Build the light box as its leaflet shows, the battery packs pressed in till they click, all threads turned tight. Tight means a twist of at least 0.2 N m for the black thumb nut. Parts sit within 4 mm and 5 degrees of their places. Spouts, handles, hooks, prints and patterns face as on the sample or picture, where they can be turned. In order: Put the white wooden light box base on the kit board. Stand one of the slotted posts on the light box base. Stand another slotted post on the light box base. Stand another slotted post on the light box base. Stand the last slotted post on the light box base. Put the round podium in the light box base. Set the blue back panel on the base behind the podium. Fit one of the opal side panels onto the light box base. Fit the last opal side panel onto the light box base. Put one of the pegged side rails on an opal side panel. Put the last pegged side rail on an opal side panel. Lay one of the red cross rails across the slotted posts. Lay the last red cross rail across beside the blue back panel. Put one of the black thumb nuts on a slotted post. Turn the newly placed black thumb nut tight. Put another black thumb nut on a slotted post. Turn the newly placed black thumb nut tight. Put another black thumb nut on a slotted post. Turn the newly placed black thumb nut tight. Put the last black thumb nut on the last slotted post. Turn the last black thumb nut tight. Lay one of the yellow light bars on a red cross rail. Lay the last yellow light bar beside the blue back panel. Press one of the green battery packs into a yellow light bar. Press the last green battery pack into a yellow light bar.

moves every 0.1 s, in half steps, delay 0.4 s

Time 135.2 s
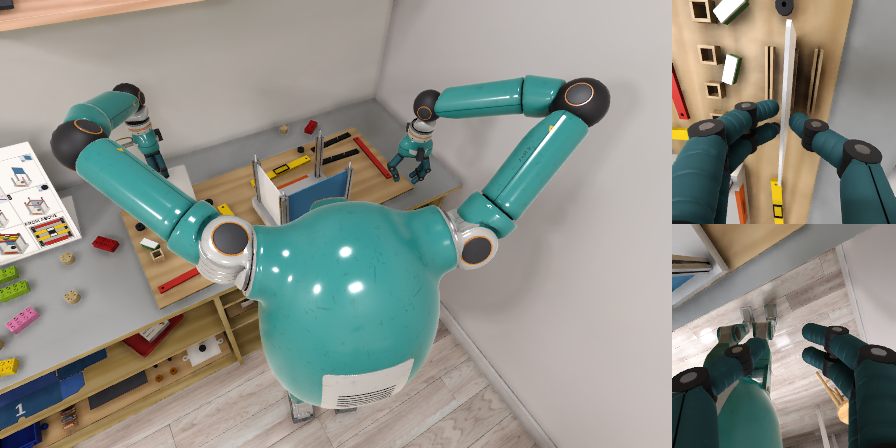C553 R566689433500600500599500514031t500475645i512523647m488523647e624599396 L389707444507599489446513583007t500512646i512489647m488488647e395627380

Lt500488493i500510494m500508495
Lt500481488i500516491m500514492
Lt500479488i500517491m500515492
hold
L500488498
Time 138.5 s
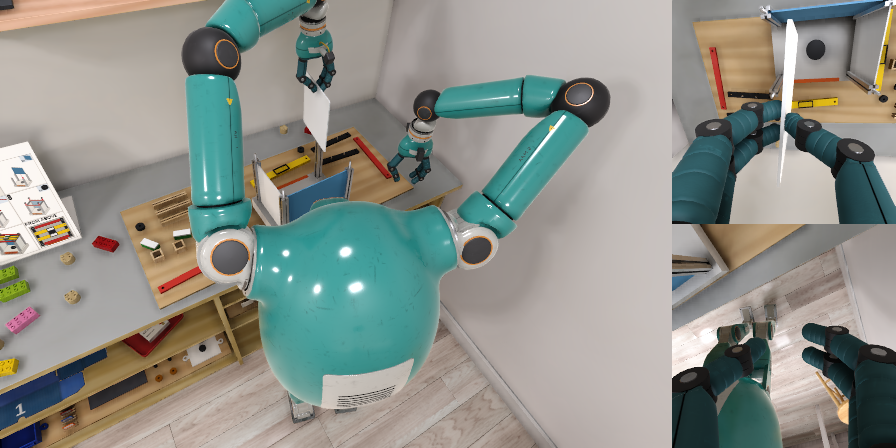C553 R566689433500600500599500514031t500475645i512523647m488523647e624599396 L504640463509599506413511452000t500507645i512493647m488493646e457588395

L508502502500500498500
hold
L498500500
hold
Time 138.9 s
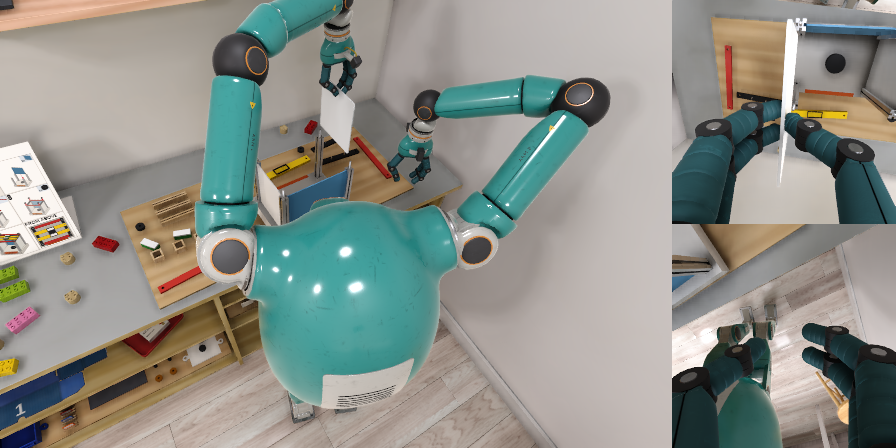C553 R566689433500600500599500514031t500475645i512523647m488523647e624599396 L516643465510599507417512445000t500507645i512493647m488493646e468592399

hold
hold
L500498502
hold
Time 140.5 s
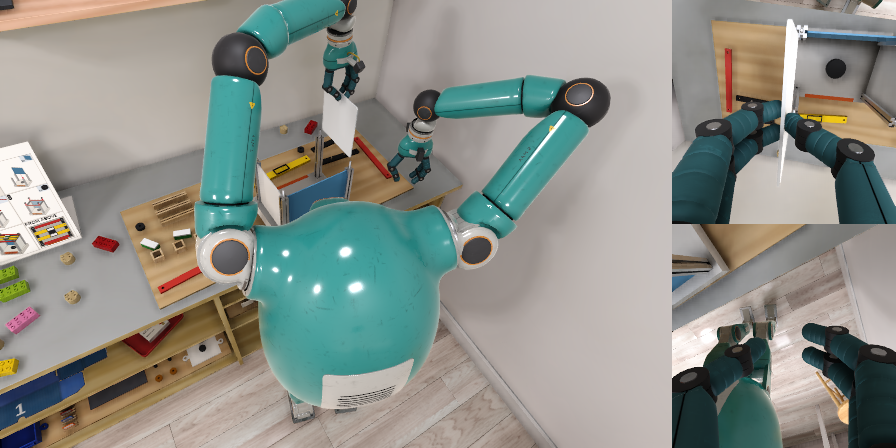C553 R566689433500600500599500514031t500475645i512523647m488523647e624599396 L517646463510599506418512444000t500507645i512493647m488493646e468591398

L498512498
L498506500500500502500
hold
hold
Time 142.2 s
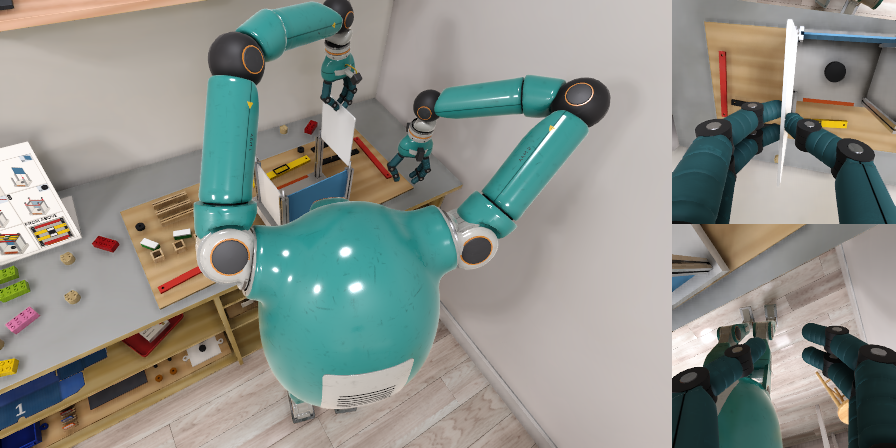C553 R566689433500600500599500514031t500475645i512523647m488523647e624599396 L516652462510599506418512444000t500507645i512493647m488493646e467591398

L500504500500500502500
L500504500
L500504500
L500508500
L500512500
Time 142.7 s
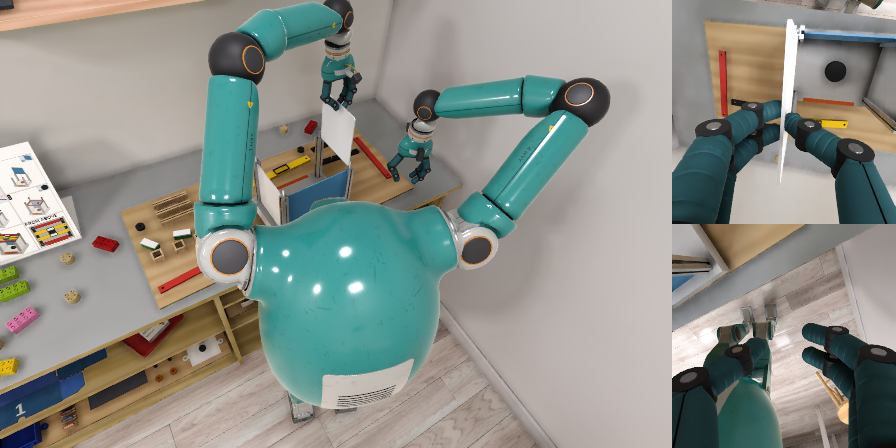C553 R566689433500600500599500514031t500475645i512523647m488523647e624599396 L516653462510599506418512444000t500507645i512493647m488493646e467591398

L500508500
hold
hold
L500510498502500498500
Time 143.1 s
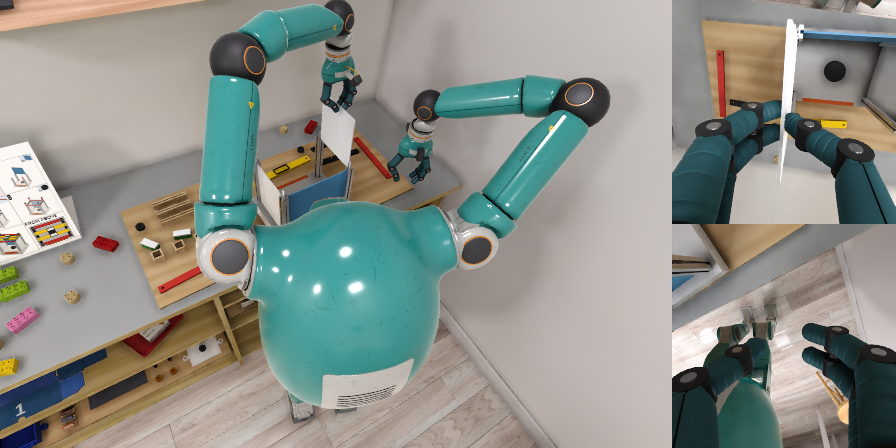C553 R566689433500600500599500514031t500475645i512523647m488523647e624599396 L516654462509599506418511444000t500507645i512493647m488493646e467591399

L498522498
L498538500
L498550500
L500562500
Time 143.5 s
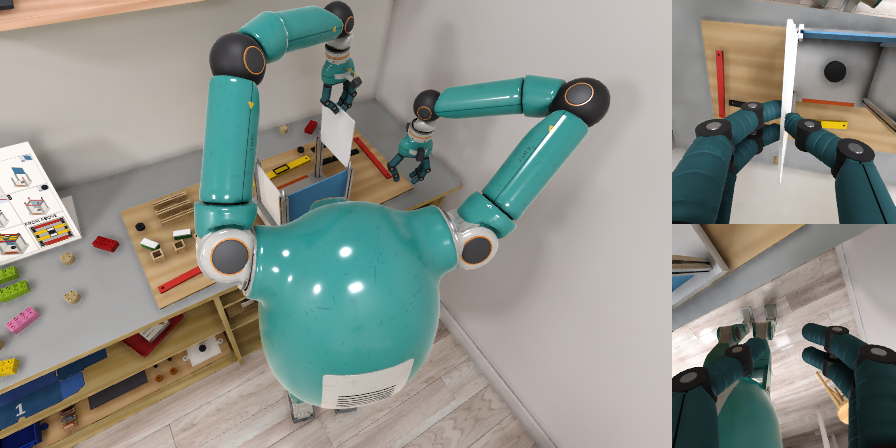C553 R566689433500600500599500514031t500475645i512523647m488523647e624599396 L516655462509599506418511444000t500507645i512493647m488493646e467592399

L500568500
L500570498
L500570498
L500570500
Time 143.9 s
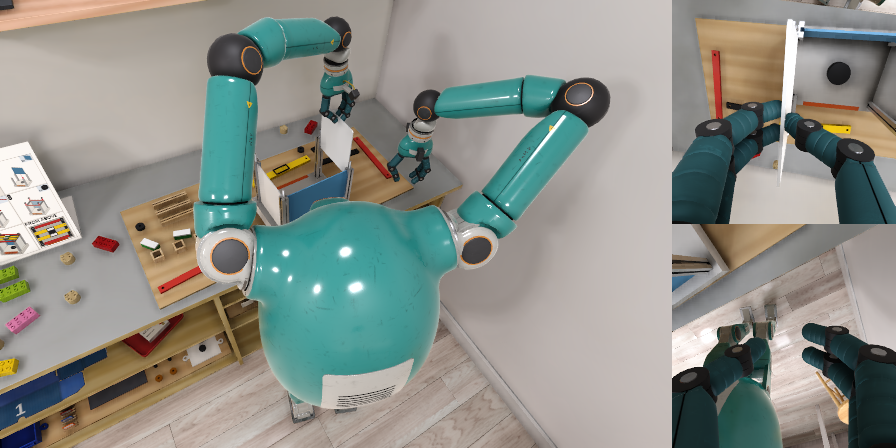C553 R566689433500600500599500514031t500475645i512523647m488523647e624599396 L516664462510599507418512444000t500507645i512493647m488493646e466592400

L500568500
L500564500
L500554500
L498540500
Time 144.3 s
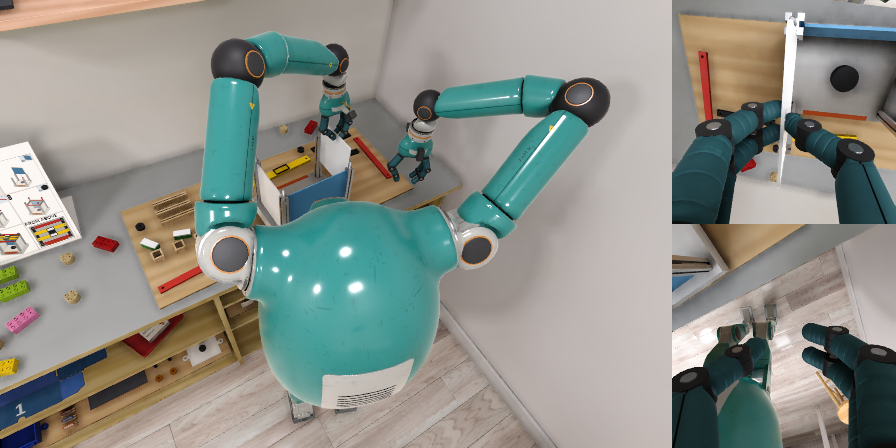C553 R566689433500600500599500514031t500475645i512523647m488523647e624599396 L516677462510599507418512444000t500507645i512493647m488493646e466596403

L500528498
L500520498
L500514500
hold
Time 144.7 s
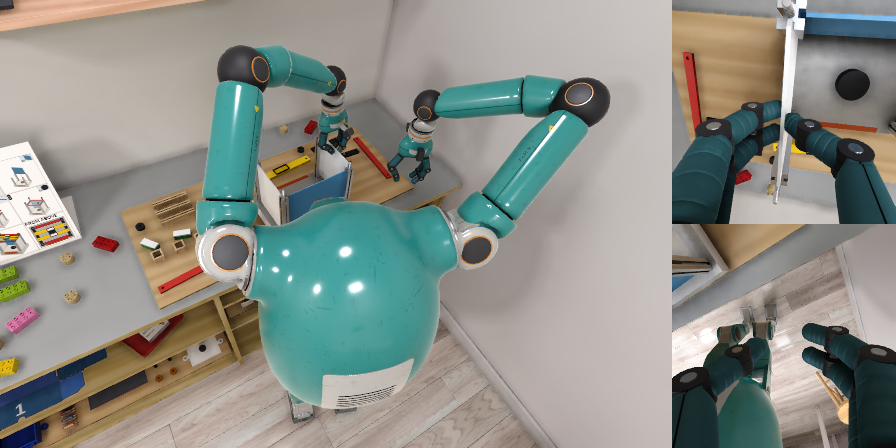C553 R566689433500600500599500514031t500475645i512523647m488523647e624599396 L516692462510599507418512444000t500507645i512493647m488493646e467601407

hold
L500500500
hold
hold
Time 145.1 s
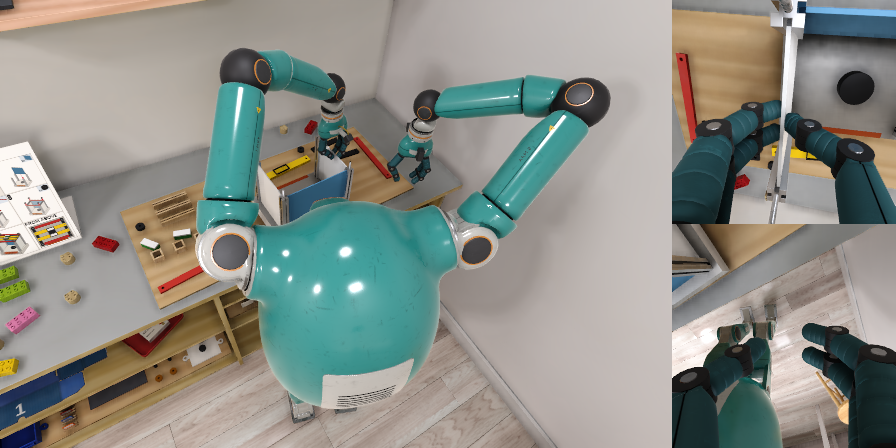C553 R566689433500600500599500514031t500475645i512523647m488523647e624599396 L516696462510599507418512444000t500507645i512493647m488493646e468603408

hold
L500502498t500481490i500517491
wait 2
L500500498t500486493i500513494m500512495
Lt500495498i500505498m500504498
Lt500501500i500499500m500499500
Lt500502500i500498500m500498500
Lt500503500i500497500m500497500
Lt500504500i500496500m500496500
Lt500506500i500494500m500494500
Lm500496500
Li500497500
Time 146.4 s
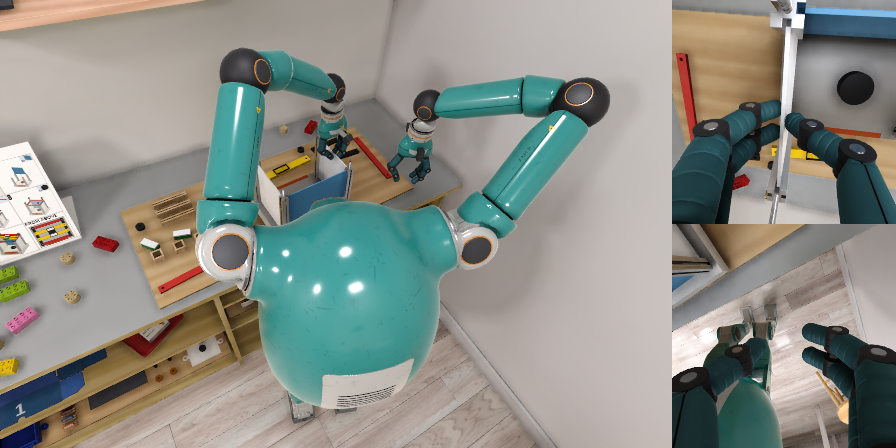C553 R566689433500600500599500514031t500475645i512523647m488523647e624599396 L516696462510599507418512444001t500509645i512491647m488491646e468603408

L500494500
L500480500t500501500
L500466500
L500458500
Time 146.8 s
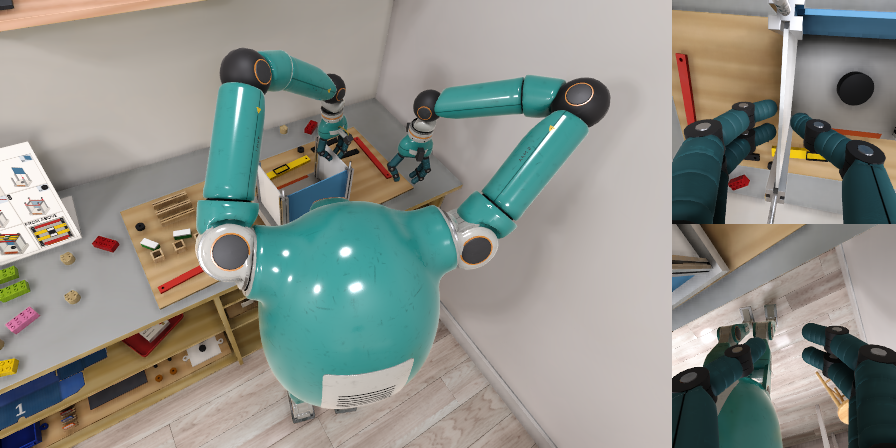C553 R566689433500600500599500514031t500475645i512523647m488523647e624599396 L516696462510599507418512444012t500515645i512486647m488486646e468603408

L502460500
L500468500
L500480502
L500490502
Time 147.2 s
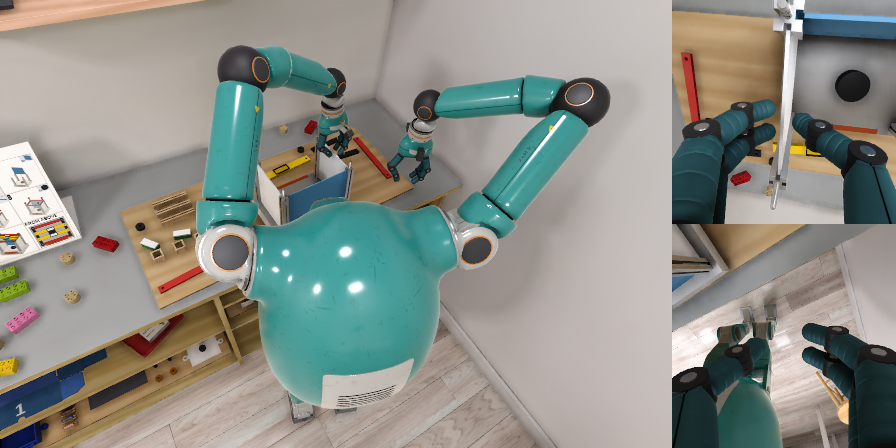C553 R566689433500600500599500514031t500475645i512523647m488523647e624599396 L516691462510599507418512444014t500516645i512485647m488485646e467601407

hold
hold
hold
Lt500506502i500494502m500494502
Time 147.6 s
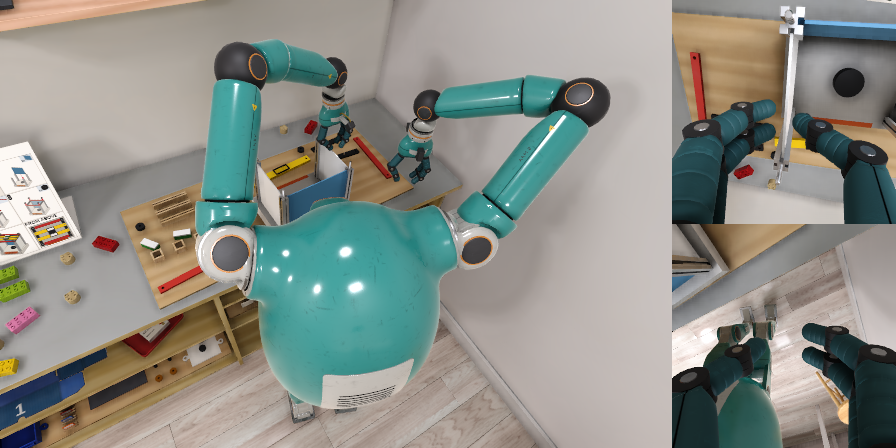C553 R566689433500600500599500514031t500475645i512523647m488523647e624599396 L516685462510599507418512444014t500516645i512485647m488485646e466599405

Lt500523506i500477505m500477505
Lt500543505i500459504m500457504
Lt500551498i500454499m500451499
Li500460495m500460495
Lt500522494
hold
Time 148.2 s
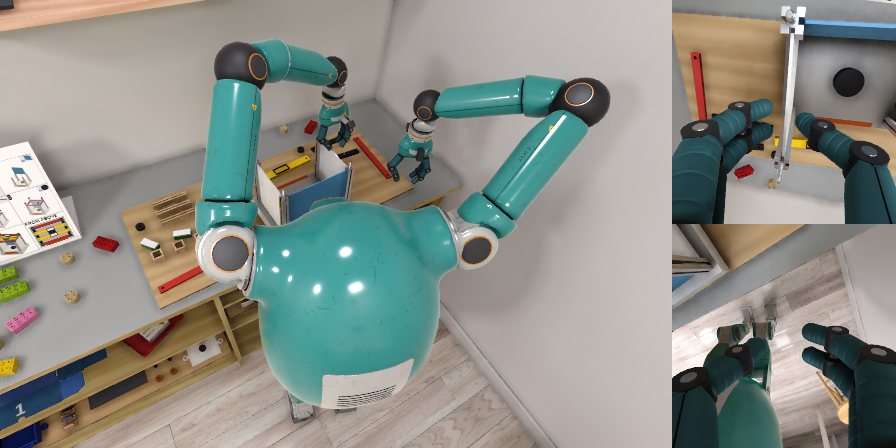C553 R566689433500600500599500514031t500475645i512523647m488523647e624599396 L516685462510599507418512444027t500523648i512479649m488479649e467599405

hold
Lt500501500
B501497495
B503490485
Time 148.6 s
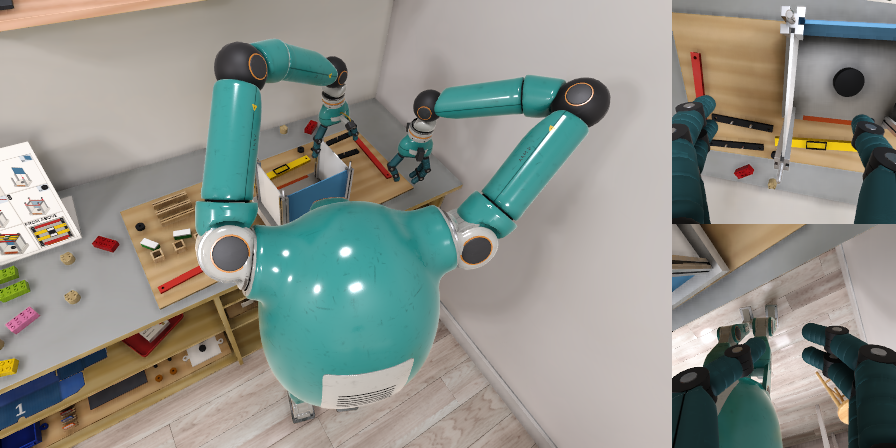C553 R566689433500600500599500514031t500475645i512523647m488523647e624599396 L516685462510599507418512444125t500572647i512430648m488429648e467599405

B506482472
B508475462
B510470455
B511468452
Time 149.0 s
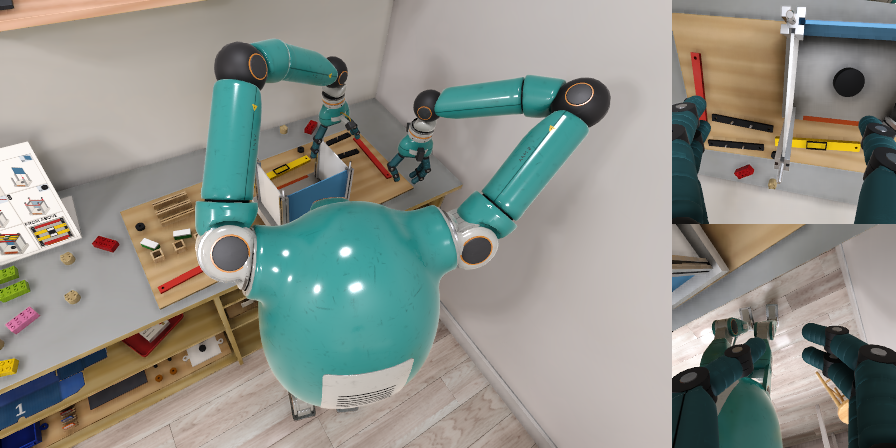C553 R567689433500600500599500513031t500475645i512523647m488523647e624599396 L517685462510599507418512444126t500575646i512426647m488426647e467599406

B511469453
B509472457
B507477465
B505484476
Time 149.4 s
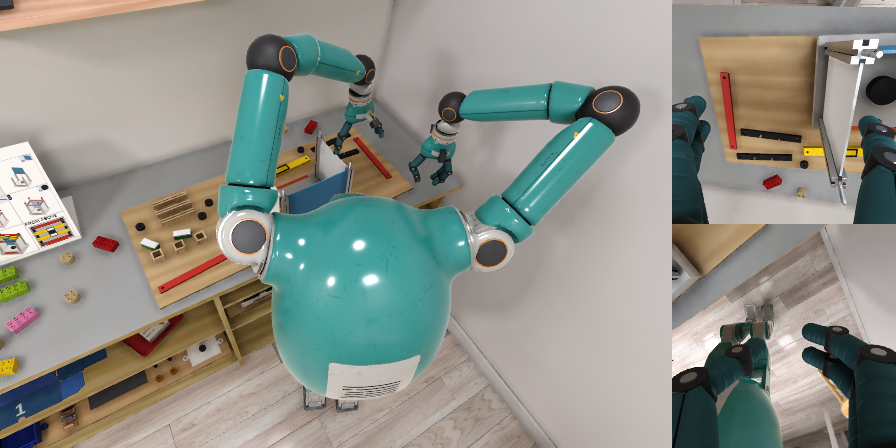C553 R584689433500600500600500503031t500475645i512523647m488523647e638599390 L538685467511599506412512453126t500575646i512426647m488426647e482599416

B503493488
B505495490
B512491478
B521482459
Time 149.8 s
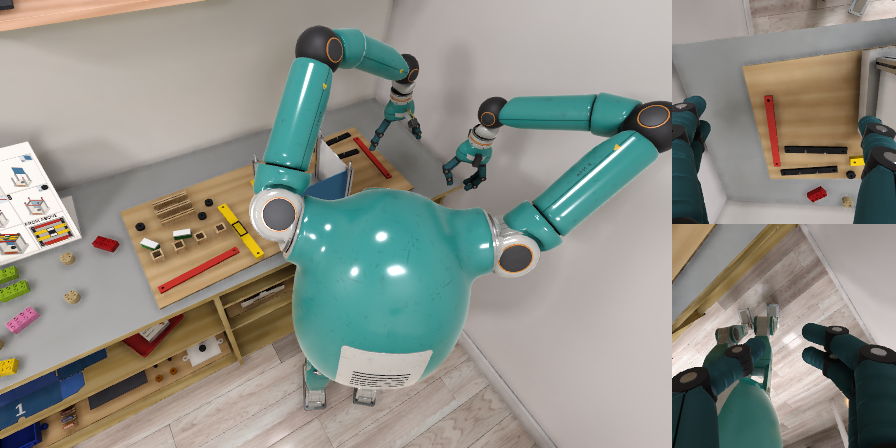C553 R604689431500600500600500491031t500475645i512523647m488523647e653599381 L562685470511599504408512464126t500575646i512426647m488426647e503599426

B528474445
B531470439
B530472441
B525477450
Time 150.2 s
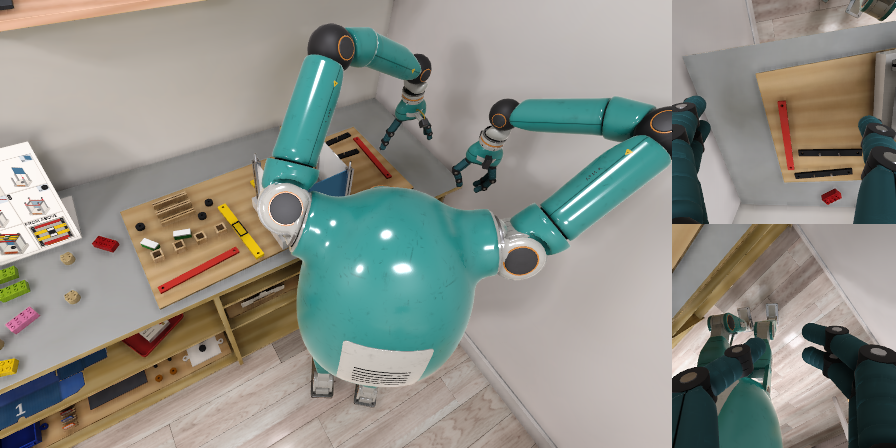C553 R612688429500600500599500486031t500475645i512523647m488523647e658599378 L572685470512599504406512469126t500575646i512426647m488426647e510599430

B517485466
hold
hold
hold
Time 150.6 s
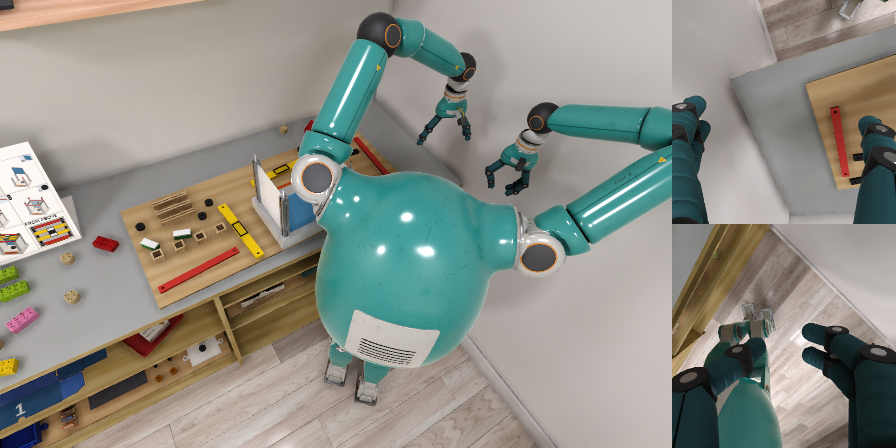C553 R638689428500600500595500469031t500475645i512523647m488523647e672599370 L605686476511599501402511486126t500575646i512426647m488426647e535599446

hold
hold
hold
hold
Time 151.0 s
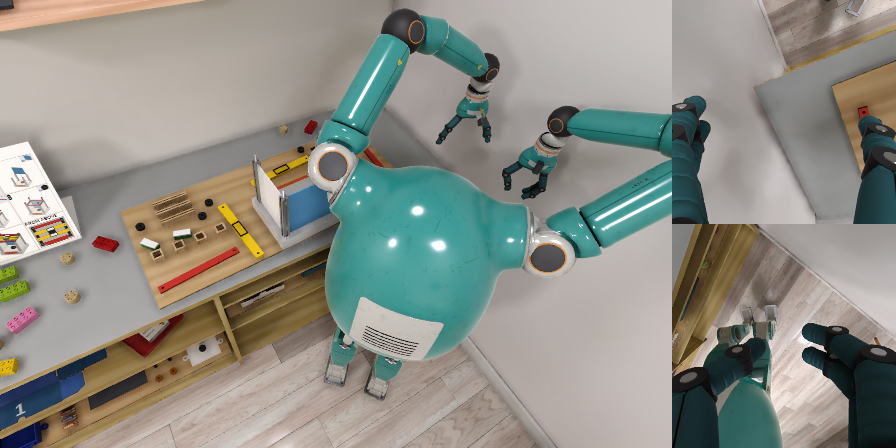C553 R646689427500600500593500463031t500475645i512523647m488523647e677599366 L616685476511599501401511492126t500575646i512426647m488426647e545599451

hold
L480494510502502499500t500496500i500504500m500504500
L460496525503508501500t500488500i500512500m500512500
L435504541501514502500m500512500
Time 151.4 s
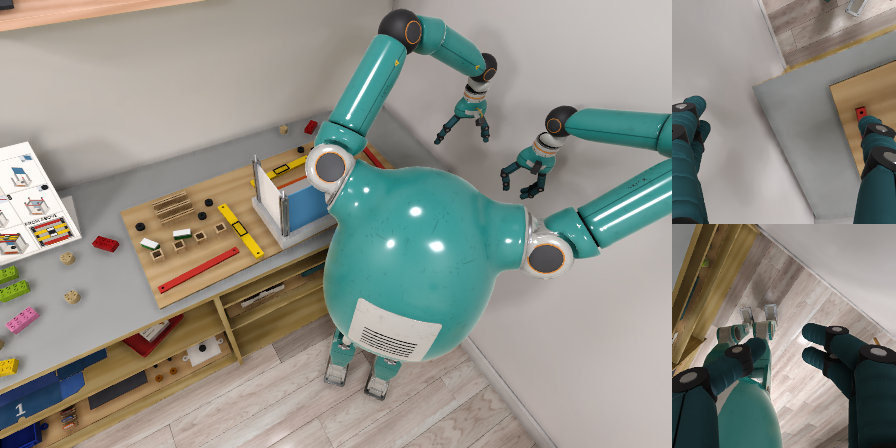C553 R645689426500600500593500463031t500475645i512523647m488523647e677599366 L616685476512599501401512491126t500575646i512426647m488426647e544599451

L418516553501520502500t500490499i500510499m500511499
L408526560503526503500t500493499i500510499m500511499
L404534561503528503500t500494500i500511500m500511500
L404538561501528504500t500494500i500512500m500513500
